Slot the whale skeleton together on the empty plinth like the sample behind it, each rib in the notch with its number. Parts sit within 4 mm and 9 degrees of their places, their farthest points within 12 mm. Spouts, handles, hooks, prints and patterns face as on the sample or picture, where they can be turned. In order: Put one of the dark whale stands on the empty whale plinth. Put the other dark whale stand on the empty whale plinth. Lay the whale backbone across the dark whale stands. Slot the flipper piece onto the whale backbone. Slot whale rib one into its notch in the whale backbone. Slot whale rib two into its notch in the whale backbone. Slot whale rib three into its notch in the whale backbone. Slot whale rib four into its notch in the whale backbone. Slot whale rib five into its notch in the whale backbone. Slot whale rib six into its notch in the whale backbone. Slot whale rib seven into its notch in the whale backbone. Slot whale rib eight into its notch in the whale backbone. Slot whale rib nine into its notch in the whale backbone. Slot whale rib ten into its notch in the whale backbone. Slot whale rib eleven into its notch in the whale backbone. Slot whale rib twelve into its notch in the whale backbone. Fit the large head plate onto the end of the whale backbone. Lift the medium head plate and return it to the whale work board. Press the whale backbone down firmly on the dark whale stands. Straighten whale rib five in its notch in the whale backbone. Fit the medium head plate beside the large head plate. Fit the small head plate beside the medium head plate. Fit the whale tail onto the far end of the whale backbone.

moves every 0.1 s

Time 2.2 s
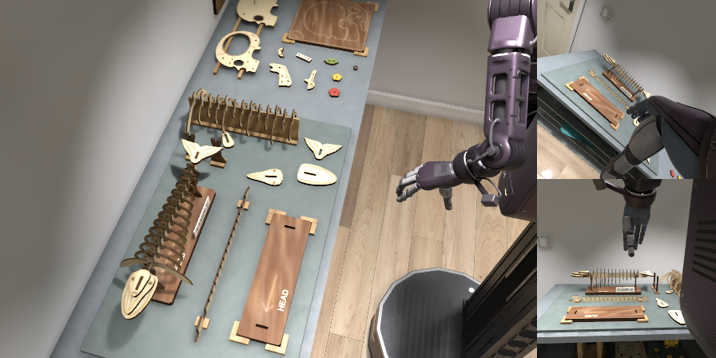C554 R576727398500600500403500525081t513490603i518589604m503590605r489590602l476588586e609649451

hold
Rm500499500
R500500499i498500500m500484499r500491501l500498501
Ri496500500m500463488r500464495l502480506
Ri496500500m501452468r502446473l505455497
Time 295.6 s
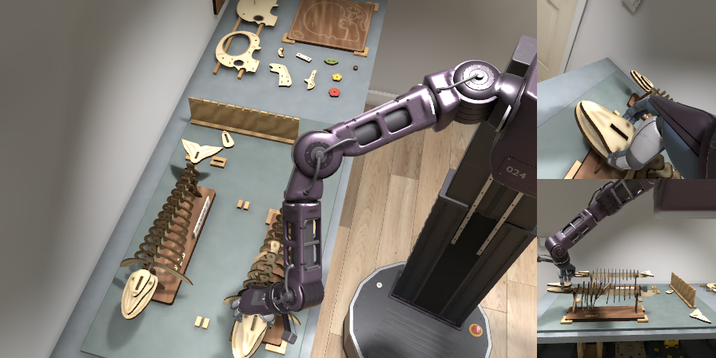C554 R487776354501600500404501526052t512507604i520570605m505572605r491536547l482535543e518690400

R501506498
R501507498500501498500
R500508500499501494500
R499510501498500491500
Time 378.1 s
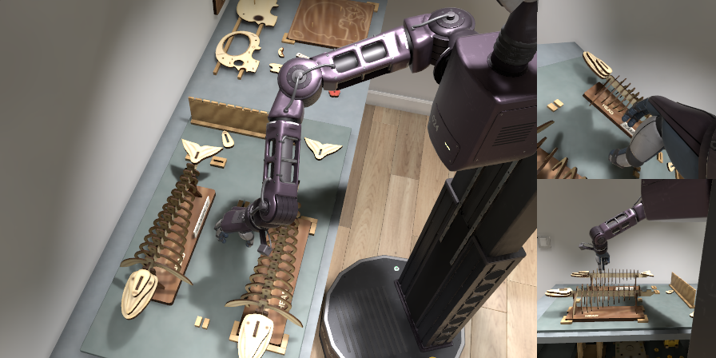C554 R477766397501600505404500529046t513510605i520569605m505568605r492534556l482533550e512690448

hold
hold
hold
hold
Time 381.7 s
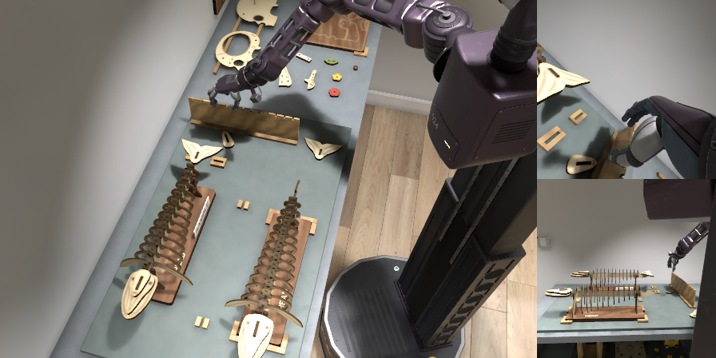C554 R464775513484599503403484521046t513510605i520569605m505568605r492534556l482533550e538687521

hold
hold
hold
R500499498
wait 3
R501501499
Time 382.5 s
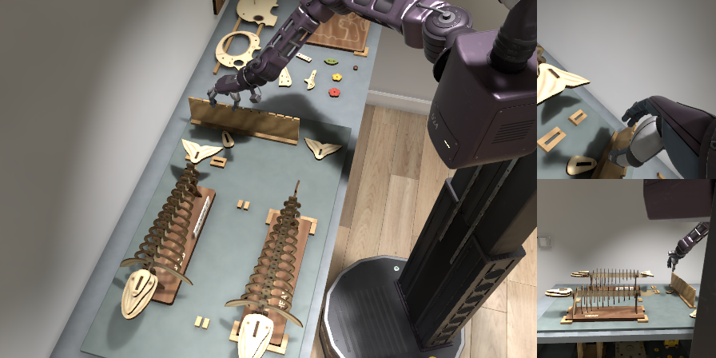C554 R464775512484599503403484521046t513510605i520569605m505568605r492534556l482533550e538687521

R501506499e500507500
R501514499e500514500
R501521499e499521500
R500526499e499526499
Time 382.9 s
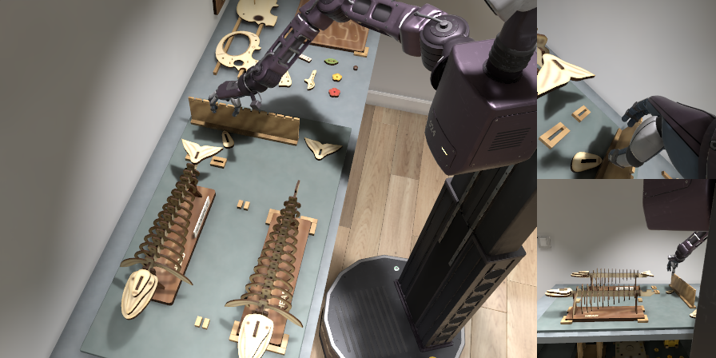C554 R464782512484599503403484521046t513510605i520569605m505568605r492534556l482533550e538693520

R500527499e500527499
R501525499e500526499
R501520499e500521500
R501518499e500520501
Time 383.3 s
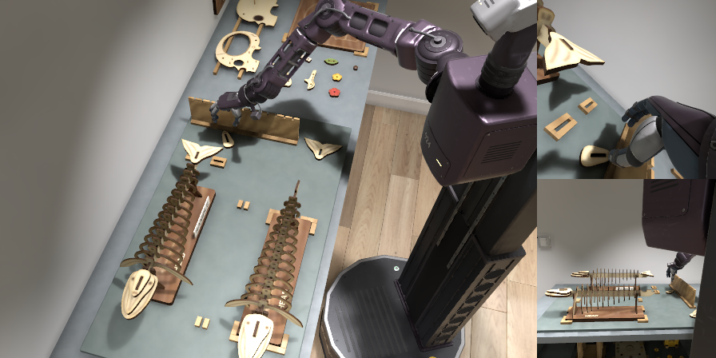C554 R464792512484599503403484521046t513510605i520569605m505568605r492534556l482533550e538703520

R501521499e501522500
R501519500e501521500
R501517499e500518500
R501516499e500517501
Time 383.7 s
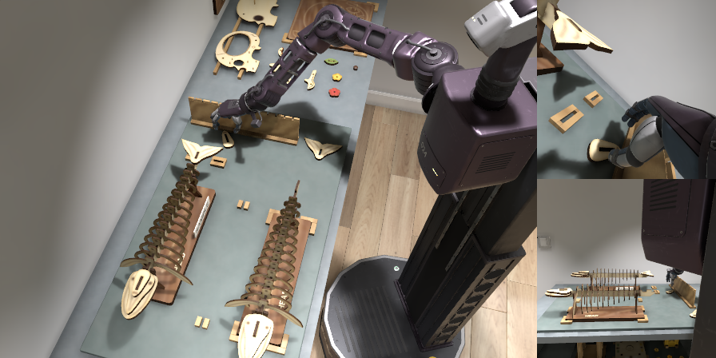C554 R464799513484599503403484521046t513510605i520569605m505568605r492534556l482533550e538711520

R501513499e501516502
Re500509502
R500500499
hold
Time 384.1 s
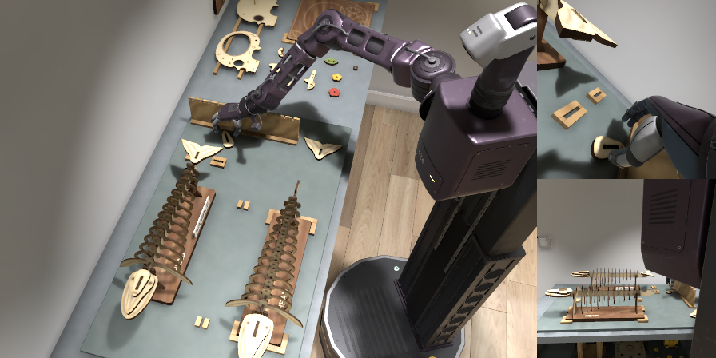C554 R464803512484599503403484521046t513510605i520569605m505568605r492534556l482533550e538715521

hold
hold
R501505500
R502511501
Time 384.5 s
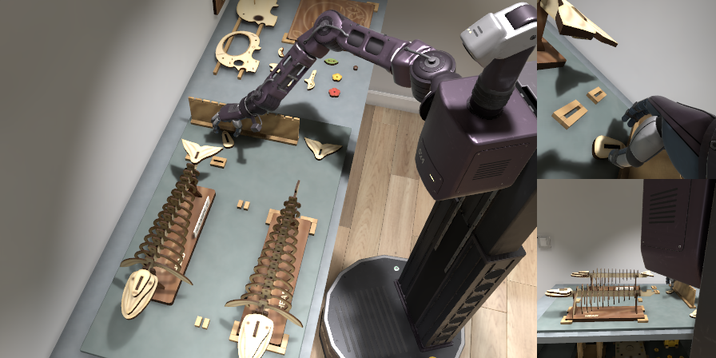C554 R464804513484599503403484521046t513510605i520569605m505568605r492534556l482533550e538716520

R502518501
R502522501
R502519501
R501512500
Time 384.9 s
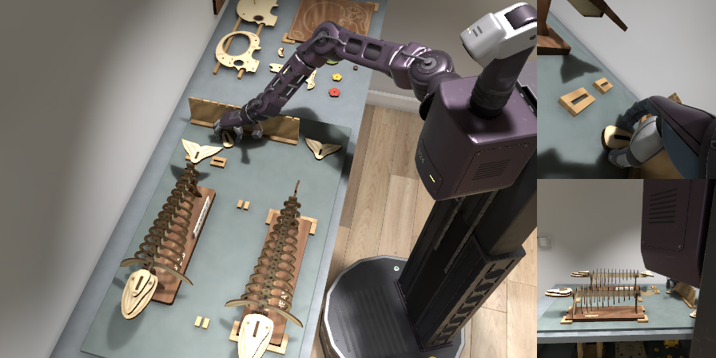C554 R464812513485599503403484521046t513510605i520569605m505568605r492534556l482533550e537722518

R501505500
R501502499
R500499498
R498499496
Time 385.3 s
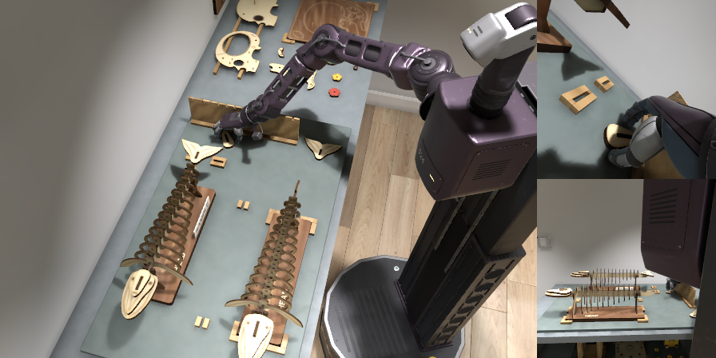C554 R464813513484599503403484521046t513510605i520569605m505568605r492534556l482533550e537723517

R495499494
R492499492
R491499492
R491499492
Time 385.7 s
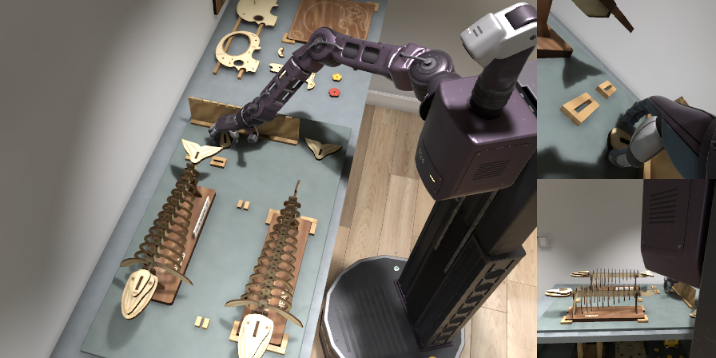C554 R461813510485599503403484521046t513510605i520569605m505568605r492534556l482533550e535724515

R493499494
R496498497
R499495498
R500490499
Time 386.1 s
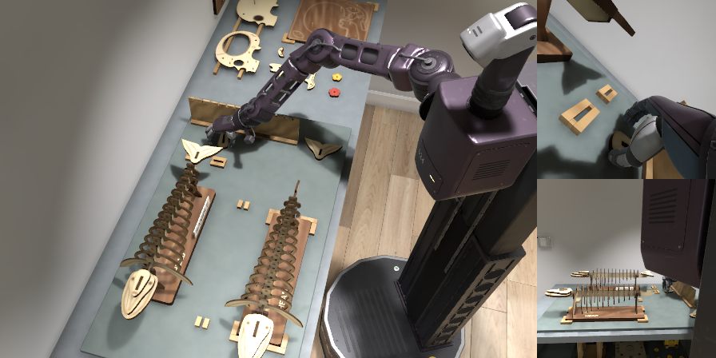C554 R459812509484599503403484521046t513510605i520569605m505568605r492534556l482533550e533724513

R501483499
R501477500
R501479499
R501486499
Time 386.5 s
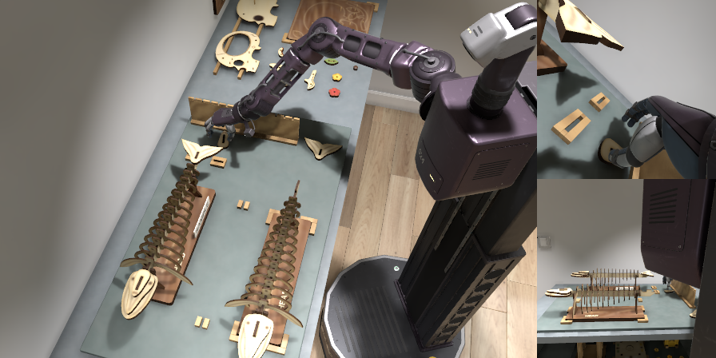C554 R459804509484599504403484521046t513510605i520569605m505568605r492534556l482533550e534718516

R501493499
hold
hold
R501499501499499498500t500499500i500501500m500502500
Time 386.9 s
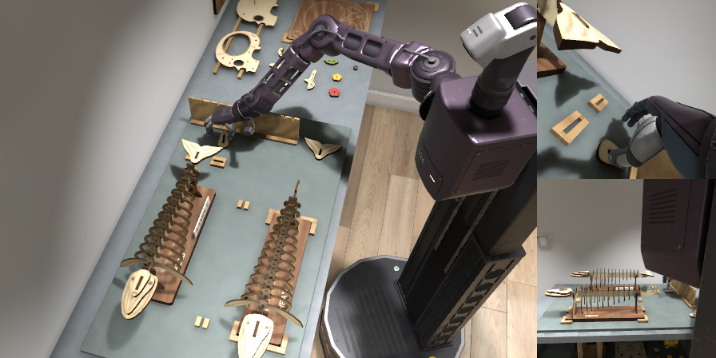C554 R459803509485599503403484521046t513510605i520569605m505568605r492534556l482533550e535717517

R502499502499498497500
R502498503500495495500m500501500
R503499504500493493500t500499500
R503498505499492492500
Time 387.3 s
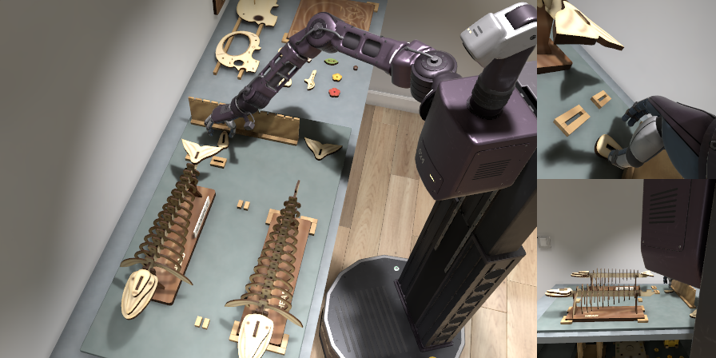C554 R460803511492600502401491515048t512510605i520569605m505570605r492534556l482533550e533714516

R503498506499492493500
R502497504499494495500
R502498503499496496500
R502498501500498498500
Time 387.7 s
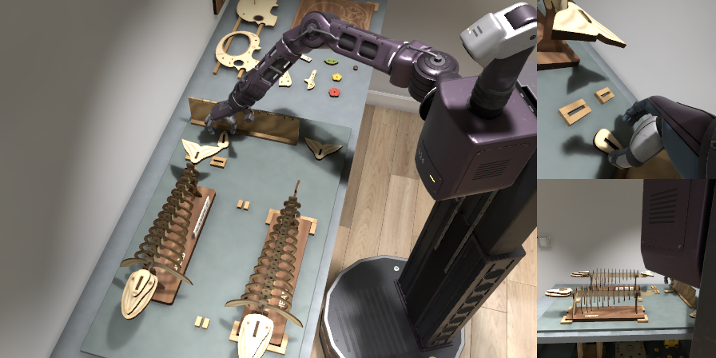C554 R461803513500600499400500505048t512509605i520569605m505570605r492534556l482533550e529709513

hold
hold
hold
R501503499
R501508499
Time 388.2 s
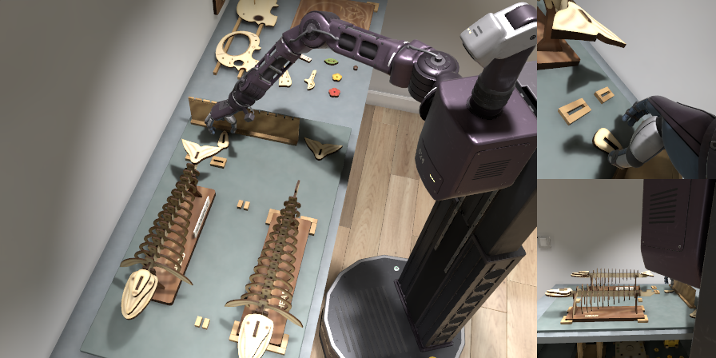C554 R461803513500600500400500505048t512509605i520569605m505570605r492534556l482533550e528709513

R500515499
R500520499
R501520500
R501518500
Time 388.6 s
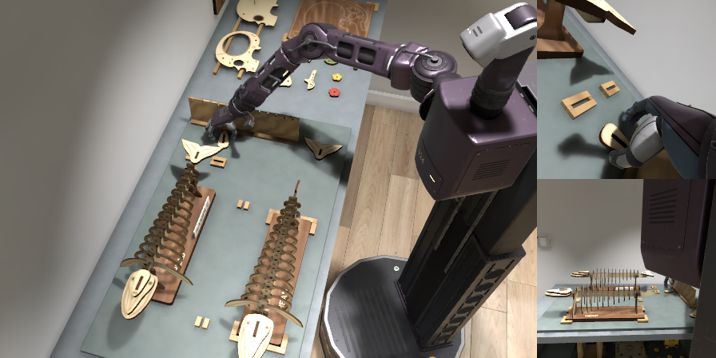C554 R461811513500600500400500505048t512509605i520569605m505570605r492534556l482533550e528716510

R501513499
R501509499
R501504499
hold
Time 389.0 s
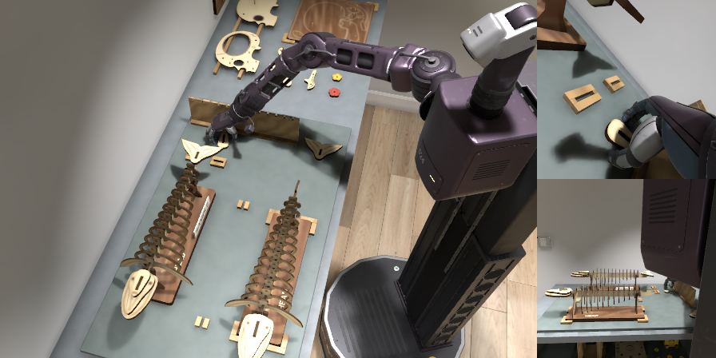C554 R461815513500600500400500505048t512509605i520569605m505569605r492534556l482533550e528721508

hold
Rt500505500i500495500m500495500
hold
Ri500495500
Ri500495500m500495500
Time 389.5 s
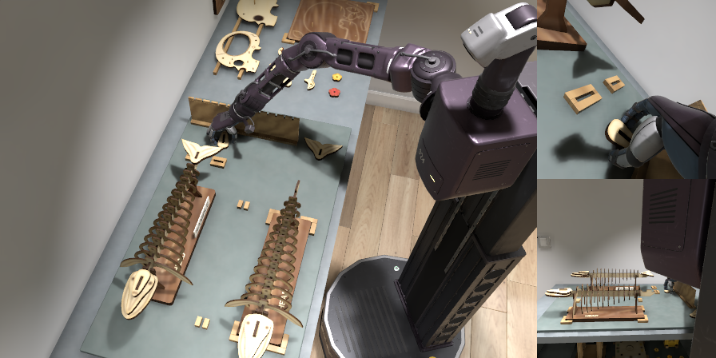C554 R461815513500600500400500505043t512510605i520566605m505565605r492534556l482533550e528721508

Rt501505500i500495500m500495500
Ri500495500
Rt500505500i500495500m500496500
Rt500505500i500495500m500496500
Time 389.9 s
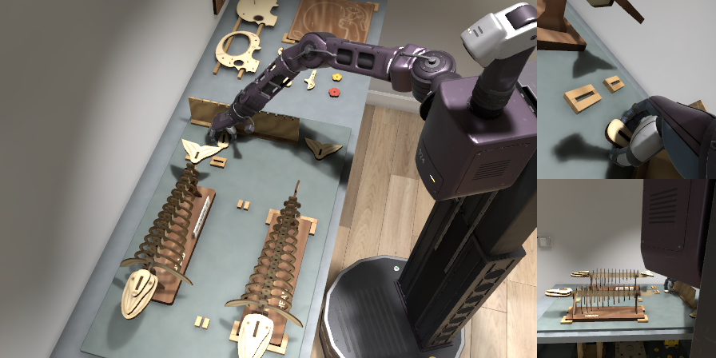C554 R461815513500600500400500505037t512512605i520563606m505560605r492534556l482533550e528721508

Rt500505500i500494500m500496500
Rt500506500i500494500m500496501
Ri500493499m500496500
Rt500506499i500492499m500495500
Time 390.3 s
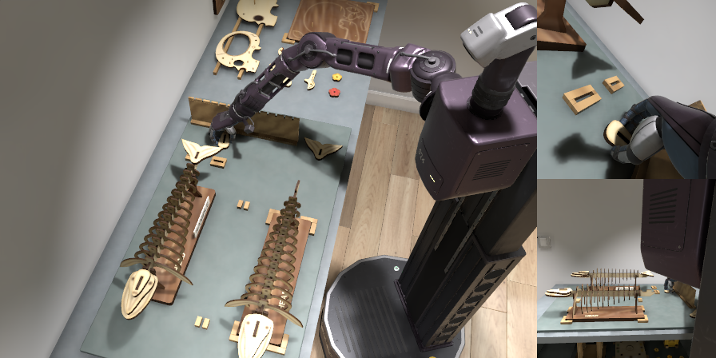C554 R460815513500600500400500505030t512516605i520559606m505556606r492534556l482533550e528721508

Rt500501499i500495499m500499499
Rt501510498i499496499m500496498r500500499l501500499
Rt502518496i498493498m500493497r500500497l501500498
Rt503525493i498490497m500490496
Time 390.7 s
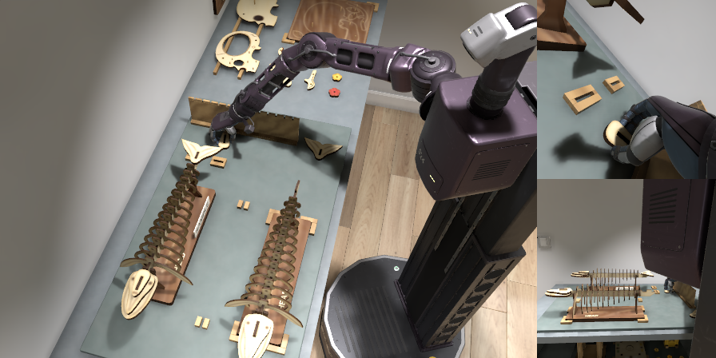C554 R460815513500600500400500505027t512517604i520557605m505555605r492534555l482533550e528721508

Rt502523494i498489497l501500498
Rr500500498l500500498
Rr500500498
Rr500500498l500500498
hold
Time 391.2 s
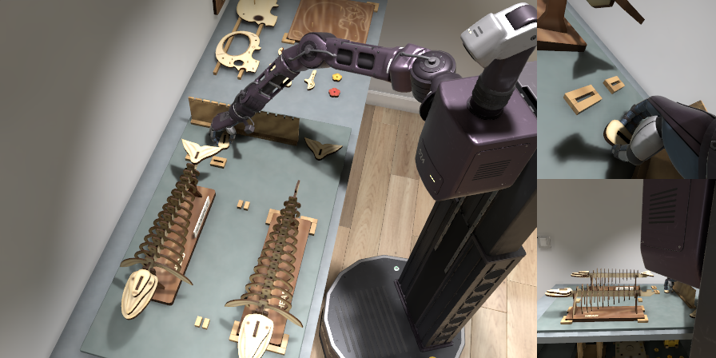C554 R461815513500600500400500505026t512518604i520558605m505555605r492534551l482533546e528721508

Rr500500498l501501498
R501499500
R501495500
R501489500t502518495i499490497m500492497r500501498l500500498
R502478499t502515497i499492498m500493498
